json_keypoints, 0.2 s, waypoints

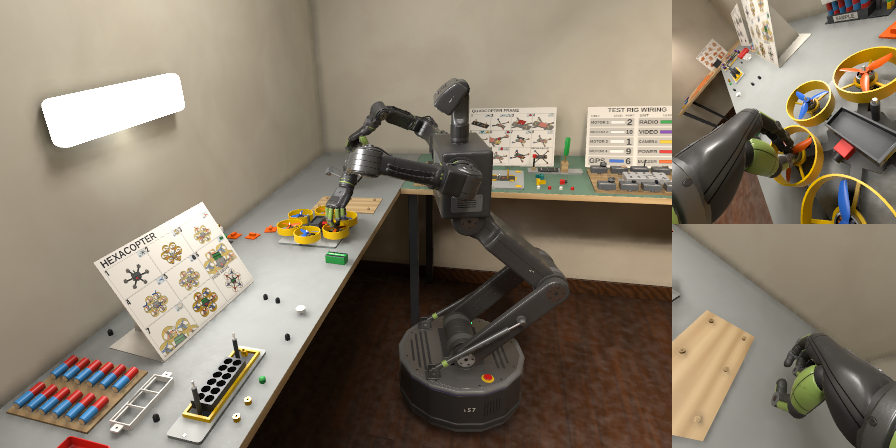R 399 -394 1009, 1 0 -100, 94 -34 1, 11, tips 17 29 106, 18 65 108, 6 44 74, -10 40 66, -21 39 59. L 476 72 885, 3 5 -100, -53 -85 -6, 8, tips 15 -36 125, 24 -59 126, 7 -59 126, -9 -40 66, -21 -39 60. Base. Camera 311 1711 1590, 9 -91 -39, -99 -7 -8
{"right": {"points": [397.8, -394.1, 1129.2, 384.7, -388.4, 1009.1, 413.4, -398.8, 1009.3], "thumb": [17.4, 28.9, 106.4], "index": [17.7, 65.0, 107.8], "middle": [5.8, 43.9, 73.8], "ring": [-9.7, 40.0, 66.0], "little": [-21.2, 38.7, 59.2]}, "left": {"points": [472.7, 65.4, 1004.3, 468.9, 59.7, 883.7, 483.9, 83.6, 885.4], "thumb": [15.1, -35.5, 124.6], "index": [24.0, -58.6, 125.6], "middle": [6.7, -59.0, 125.6], "ring": [-9.5, -39.9, 66.2], "little": [-21.2, -39.0, 59.7]}, "base": [0.0, 0.0, 0.000]}

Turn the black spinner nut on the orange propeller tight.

{"right": {"points": [397.9, -393.9, 1129.1, 384.8, -388.3, 1009.0, 413.5, -398.7, 1009.3], "thumb": [17.4, 28.7, 106.5], "index": [17.1, 64.6, 107.6], "middle": [5.7, 43.9, 73.2], "ring": [-9.7, 39.9, 65.7], "little": [-21.0, 38.7, 59.3]}, "left": {"points": [471.8, 66.2, 1002.3, 470.0, 64.3, 881.9, 481.7, 80.4, 883.2], "thumb": [15.1, -36.5, 124.6], "index": [24.0, -57.6, 125.7], "middle": [6.6, -58.0, 125.6], "ring": [-9.5, -39.9, 66.3], "little": [-21.0, -39.0, 59.9]}, "base": [0.0, -0.1, 0.000]}
